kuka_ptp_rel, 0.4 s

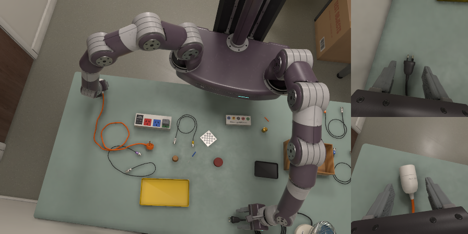R joints 61 54 37 70 -61 35 -37, 160 -604 62, -44 -25 -87, -52 86 2, 64. L joints 13 69 28 46 52 40 44, 600 197 63, 26 -45 -85, -96 -20 -19, 54. Torso joints 781. Base. Camera 579 -98 1175, -30 -8 -95, -25 97 0

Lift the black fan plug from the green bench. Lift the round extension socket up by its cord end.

R: PTP_REL {A1 0.62, A2 5.11, A3 0.29, A4 -4.37, A5 -2.61, A6 -0.70, A7 1.47}
R: GRIP(56.5)
L: PTP_REL {A1 -0.74, A2 7.13, A3 -2.78, A4 -4.59, A5 -0.04, A6 -0.37, A7 1.20}
L: GRIP(45.1)
